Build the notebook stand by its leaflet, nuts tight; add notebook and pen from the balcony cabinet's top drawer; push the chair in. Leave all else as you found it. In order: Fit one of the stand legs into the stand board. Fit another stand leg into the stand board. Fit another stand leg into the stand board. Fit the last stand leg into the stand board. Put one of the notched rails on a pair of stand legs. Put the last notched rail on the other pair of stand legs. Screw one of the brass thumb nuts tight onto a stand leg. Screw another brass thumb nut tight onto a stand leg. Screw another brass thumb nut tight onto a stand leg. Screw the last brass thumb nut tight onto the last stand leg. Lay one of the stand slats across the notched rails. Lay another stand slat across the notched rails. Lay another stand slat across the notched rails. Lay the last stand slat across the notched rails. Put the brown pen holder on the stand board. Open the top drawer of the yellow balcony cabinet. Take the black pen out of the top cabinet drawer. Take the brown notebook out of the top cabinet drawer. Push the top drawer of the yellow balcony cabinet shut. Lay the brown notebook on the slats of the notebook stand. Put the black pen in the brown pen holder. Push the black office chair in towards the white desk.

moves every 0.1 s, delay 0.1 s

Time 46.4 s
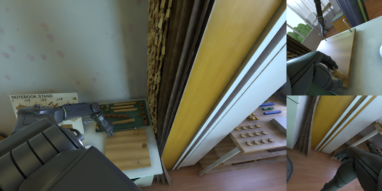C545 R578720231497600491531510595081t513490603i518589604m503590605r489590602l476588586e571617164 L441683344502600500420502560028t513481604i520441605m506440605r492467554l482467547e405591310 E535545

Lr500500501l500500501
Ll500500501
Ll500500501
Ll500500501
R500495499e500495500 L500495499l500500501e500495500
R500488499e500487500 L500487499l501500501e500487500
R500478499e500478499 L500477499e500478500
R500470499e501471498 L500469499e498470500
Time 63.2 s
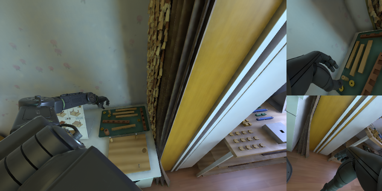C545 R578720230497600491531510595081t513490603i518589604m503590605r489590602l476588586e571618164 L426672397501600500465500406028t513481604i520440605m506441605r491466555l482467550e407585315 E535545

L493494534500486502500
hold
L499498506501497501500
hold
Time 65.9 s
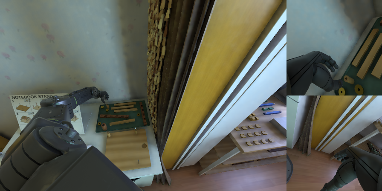C545 R578722230497600491531510595081t513490603i518589604m503590605r489590602l476588586e570617165 L423672408500600500479500402028t513481604i520440605m506441605r491466555l482467550e417590322 E535545

Re502514496
hold
hold
L501500498
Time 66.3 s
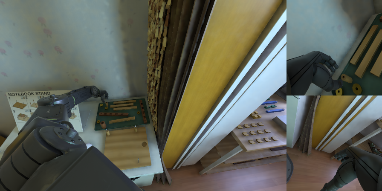C545 R578720230497600491531510595081t513490603i518589604m503590605r489590602l476588586e571617164 L423670409500600500479500402028t513481604i520440605m506441605r491466555l482467550e416590321 E535545

hold
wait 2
L500508499
L500516499
L501522499
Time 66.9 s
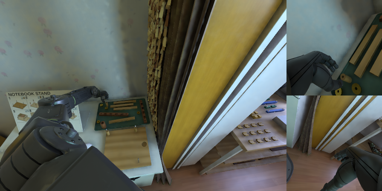C545 R578720230497600491531510595081t513490603i518589604m503590605r489590602l476588586e571617164 L424671408500600500479500402028t513481604i520440605m506441605r491466555l482467550e416590321 E535545

L501522499
L500519499
L500516499
L500510499
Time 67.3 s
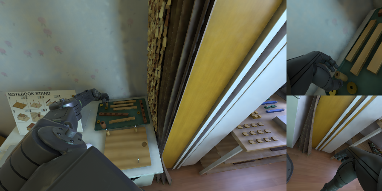C545 R578720230497600491531510595081t513490603i518589604m503590605r489590602l476588586e571617164 L424678408500600500479500402028t513481604i520440605m506441605r491466555l482467550e423596322 E535545

hold
hold
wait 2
Lt500498500i500502500m500503500
Lt500495500i500505500m500505500
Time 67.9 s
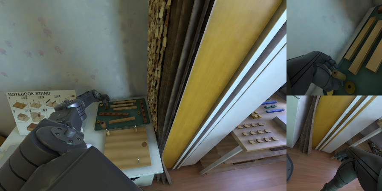C545 R578720230497600491531510595081t513490603i518589604m503590605r489590602l476588586e571617164 L424680408500600500479500402028t513481604i520440605m506441605r491466555l482467550e427598323 E535545

Lm500505500
Lt500496500i499505500m500506500
Lt500496500i499505500m500506500
Li500505500m500506500
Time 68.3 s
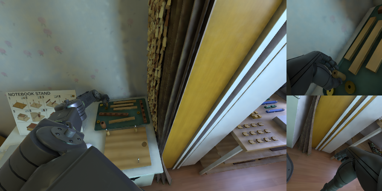C545 R578720230497600491531510595081t513490603i518589604m503590605r489590602l476588586e571617164 L424680408500600500479500402018t513477604i520445605m506446606r491466555l482467550e427598323 E535545

Lt500497500i500505500m500506500
Lt500501500m500502500
Lt500494498i499502499m499503498
Lt501487496i499504498m499505497r500500498l501500498
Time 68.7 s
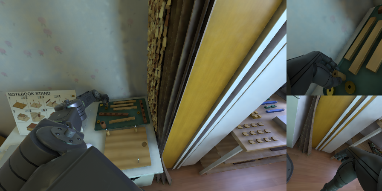C545 R578720230497600491531510595081t513490603i518589604m503590605r489590602l476588586e571617164 L424680409500600500479500402013t513476605i520450606m506452606r491466555l482467550e427598323 E535545

Lt502482494i499506497m499506496
Lm500506497r500500497
Lt501485495i499508497m500507496l501500498
Lr500500498
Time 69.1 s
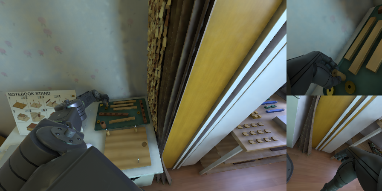C545 R578720230497600491531510595081t513490603i518589604m503590605r489590602l476588586e571617164 L424680408500600500479500402009t513472604i520449605m505452605r491466553l483467548e427598323 E535545

Lm500508497r500500498l500500498
Lr500500498l500500498
hold
L500497499r500500498l500499498
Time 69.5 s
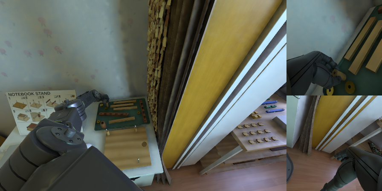C545 R578720230497600491531510595081t513490603i518589604m503590605r489590602l476588586e571617164 L424680408500600500479500402009t513473604i521450605m506452605r492466551l482467546e427598323 E535545

L500485499
L500472499
L499460498r500499498l500499499
L500453498
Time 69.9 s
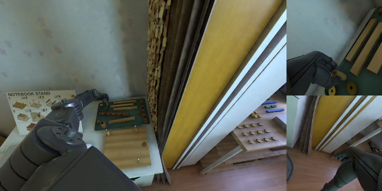C545 R578720230497600491531510595081t513490603i518589604m503590605r489590602l476588586e571617164 L423677409500600500479500402009t513473604i521450605m506452605r492466549l482466544e422596322 E535545

L501450496500501500500
L505450492500504500500
L515458476500514500500
L527470457499525499500
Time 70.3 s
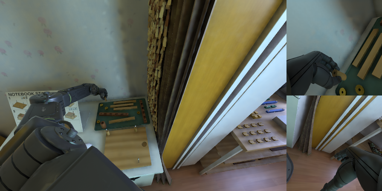C545 R578720230497600491531510595081t513490603i518589604m503590605r489590602l476588586e571617164 L424662408499600501479500402009t513473604i521450605m506452605r492465548l482466543e411584320 E535545

L539483440499535499500r500499499l500499499
L545492430499541499500
L549497425499544500500
L550500424499545500500
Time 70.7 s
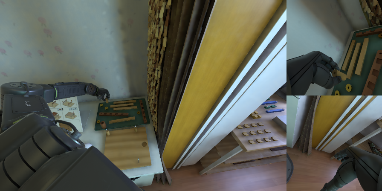C545 R578720230497600491531510595081t513490603i518589604m503590605r489590602l476588586e571617164 L433655394499600501450500413009t513473604i521450605m506452605r492465547l482465543e402569316 E535545

L550501424499546500500
L549502425499546499500
L549501425499546499500
L549501425499546499500
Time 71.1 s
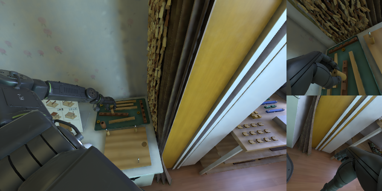C545 R578720230497600491531510595081t513490603i518589604m503590605r489590602l476588586e571617164 L448656371499600501415499447009t513473604i521450605m506452605r492465547l481465542e400559316 E535545

L549501425499546499500
L549501425498546499500
L549501425499546499500
L549501426499546499500
